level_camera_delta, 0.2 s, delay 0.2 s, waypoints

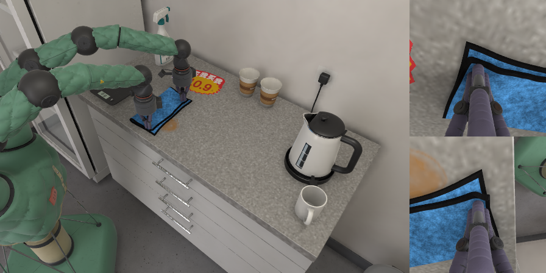R -213 887 883, -1 100 0, -33 -1 -94, 2. L -81 887 1056, -1 100 0, 18 0 -98, 2. Camera 906, 1 73 68, 100 -2 0

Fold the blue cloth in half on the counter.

R511500492500500499499 L508500496501500500499
